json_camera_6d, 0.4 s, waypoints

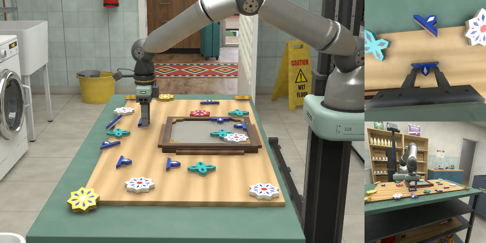R -117 -5 1629, 1 95 31, 3 -31 95, 46. Camera 529, -1 -95 -31
{"arm": {"position": [-0.117, -0.005, 1.629], "rotation": [-1.000, -0.001, 0.027, 0.026, -0.306, 0.952], "gripper": 0.046}}

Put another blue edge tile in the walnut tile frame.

{"arm": {"position": [-0.118, -0.005, 1.629], "rotation": [-1.000, -0.001, 0.027, 0.026, -0.306, 0.952], "gripper": 0.000}}
